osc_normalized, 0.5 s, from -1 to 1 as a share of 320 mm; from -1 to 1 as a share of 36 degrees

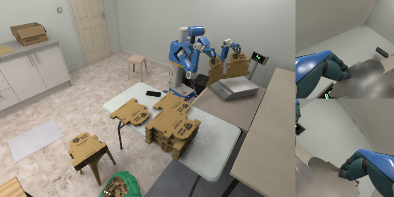R 530 -274 1131, 72 0 -70, 70 0 72, 0, tips 15 37 125, 22 48 125, 3 49 126. L 631 23 1130, 71 -34 -62, -56 27 -79, 0, tips 15 -38 125, 22 -50 126, 4 -48 126. Base. Camera 1251 -1802 1832, -59 51 -63, 65 76 0

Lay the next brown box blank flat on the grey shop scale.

[0.000, -0.001, 0.000, 0.000, 0.000, 0.000, 1.00, 0.000, 0.000, 0.000, 0.000, 0.000, 0.000, 0.000, 0.000, 0.000, 0.319, -0.123, -0.002, -0.033, -0.050, -0.010, 1.00, 0.000, 0.000, 0.000, 0.000, 0.000, 0.000, 0.000, 0.000, 0.000, 0.000, 0.000, 0.000]
